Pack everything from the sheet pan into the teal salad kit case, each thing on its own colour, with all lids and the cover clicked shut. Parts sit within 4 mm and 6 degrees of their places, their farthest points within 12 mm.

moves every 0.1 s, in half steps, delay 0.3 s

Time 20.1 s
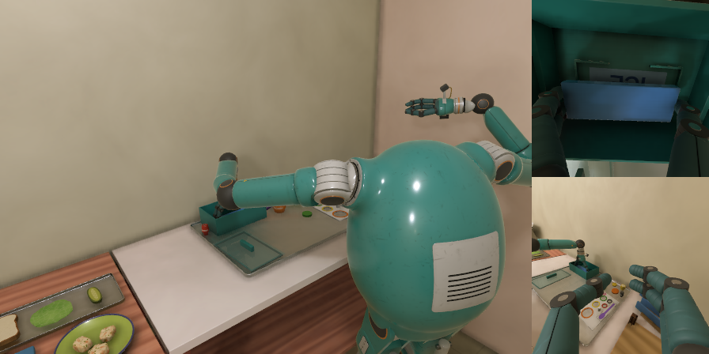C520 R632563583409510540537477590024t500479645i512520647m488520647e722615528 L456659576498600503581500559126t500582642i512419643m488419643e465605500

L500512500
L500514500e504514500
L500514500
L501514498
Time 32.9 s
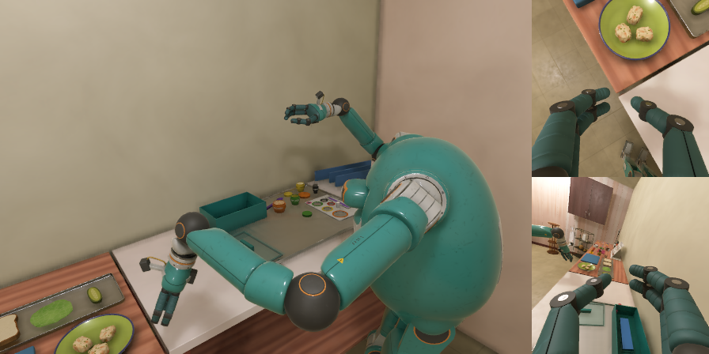C520 R518561571412503452455461580024t500479645i512520647m488520647e618615611 L429640414458591498496500600028t500523645i512478647m488478647e511599369

R458488551539526533500e489506499
R459486553543528535500e489504499
R458488555549530536500e487506498
R461482554558534536500e485502499
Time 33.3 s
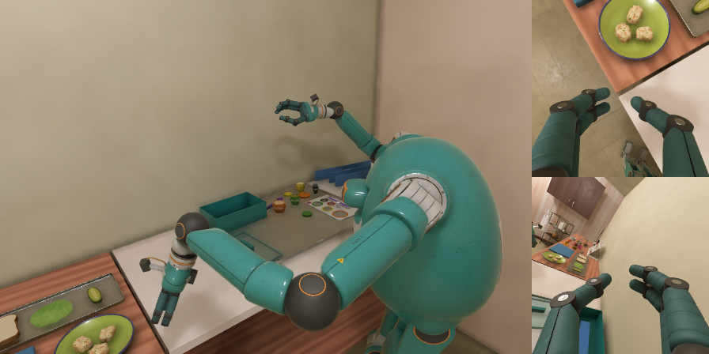C520 R509558581407492465478435573024t500479645i512520647m488520647e616616610 L429640414458591499496500600028t500523645i512478647m488478647e511599369

R460484552566538538500e482502500
R463482546572540539500e479502501
R466480536579544538500e476500499
R470476523588546538500e471498499
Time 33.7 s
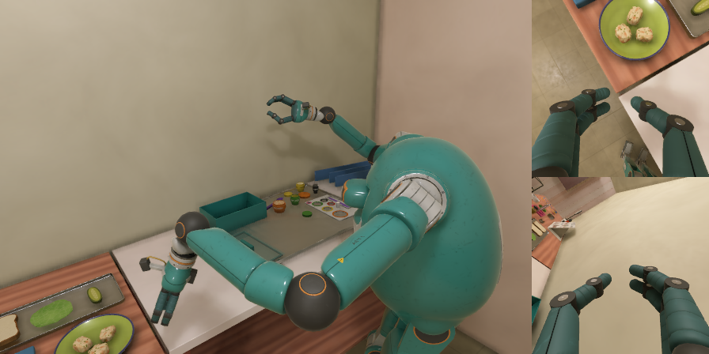C520 R500554593405476481514411542024t500479645i512520647m488520647e613617610 L429640414458591498496500600028t500523645i512478647m488478647e511599369

R474476507593544538500
R473482491595544538500
R475480474601544540500
R477490457605542540500
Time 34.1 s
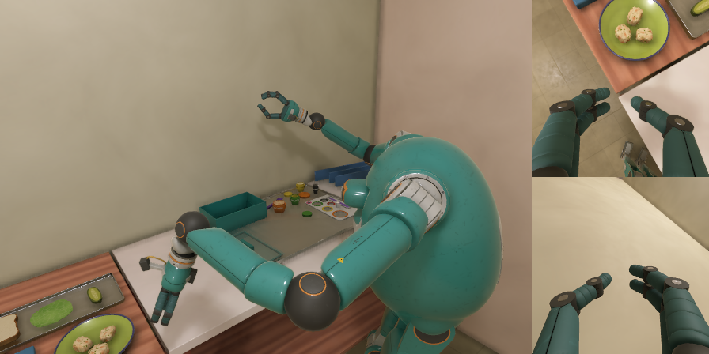C520 R493549600410457490545414474024t500479645i512520647m488520647e608616610 L429639414458591498496500600028t500523645i512478647m488478647e511599369

R480502443608540539500
R480516429610536540500
R480534420611530543500e470478502
R478552415614524545500
